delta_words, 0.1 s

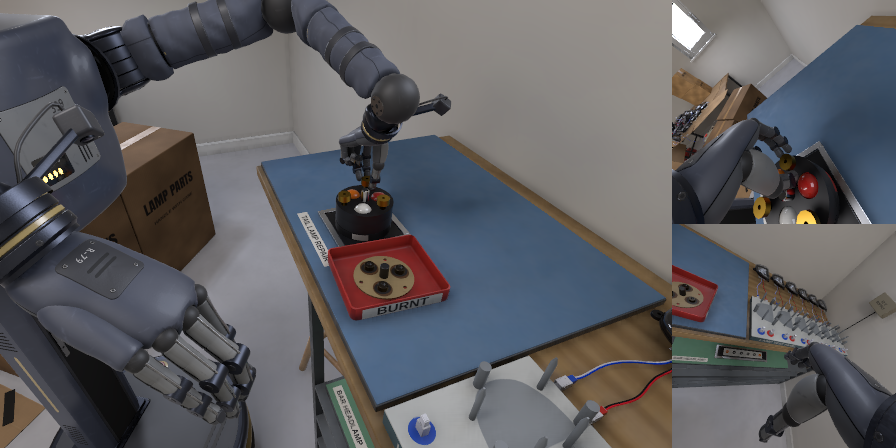R -132 289 194, 0 100 0, 98 0 -18, 96, tips 15 -12 123, 21 106 124, 4 106 125, -13 107 122, -28 104 102. L 68 391 690, 0 100 0, 36 -1 -93, 27, tips 15 -26 125, 24 -68 125, 6 -68 125, -10 -40 66, -22 -39 59. Base. Camera 497, 1 59 81, 100 -1 0

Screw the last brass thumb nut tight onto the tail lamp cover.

R away 1 L down 1 ccw 3 open 1t500500500i500499500m500500499r500500500l500500499 B500500500
